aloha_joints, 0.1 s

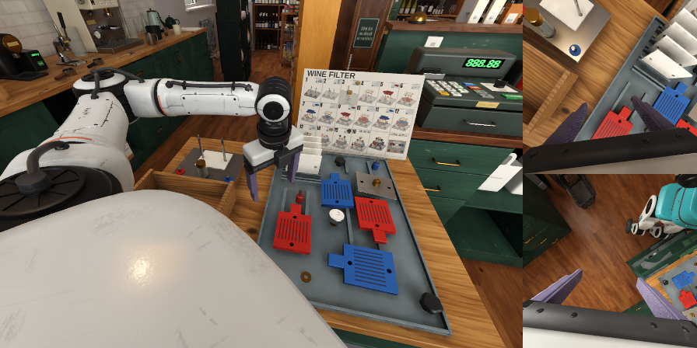R joints 169 55 -140 83 125 -116 18, 360 -421 420, 0 0 -100, 0 100 0, 128. L joints 81 80 -80 123 79 -91 -53, 389 385 99, 12 11 -99, 99 -10 11, 104. Torso joints 390. Base. Head 54 41. Camera 120 68 507, 44 61 -66, 81 -59 0
[1.410, 1.399, -1.400, 2.141, 1.387, -1.582, -0.927, 0.81, 2.949, 0.952, -2.444, 1.454, 2.188, -2.016, 0.312, 1.00, 0.390, 0.000, 0.000, 0.000, 0.943, 0.721]

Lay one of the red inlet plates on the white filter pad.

[1.464, 1.290, -1.470, 2.145, 1.458, -1.590, -1.164, 0.81, 2.949, 0.949, -2.443, 1.448, 2.190, -2.019, 0.309, 1.00, 0.388, 0.000, 0.000, 0.000, 0.942, 0.721]
